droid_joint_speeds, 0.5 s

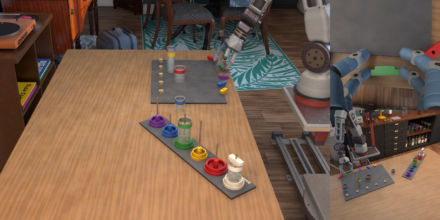R joints 45 15 139 77 23 -32, 675 -231 26, 50 5 -87, 10 -99 0, 47, tips 19 -31 146, 18 32 147, -18 32 148, -18 -33 147. Torso joints 344. Base. Camera 943 1577 772, -1 -88 -48, -100 0 1

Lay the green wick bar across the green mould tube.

[-0.02, -0.09, 0.00, -0.16, 0.00, 0.15, 0.64, 0.000, 0.000, 0.000, 0.000, 0.000, 0.000, 0.000, -0.009, -0.003, 0.000, 0.010, -0.001, 0.000, 0.000, 0.000, 0.000]
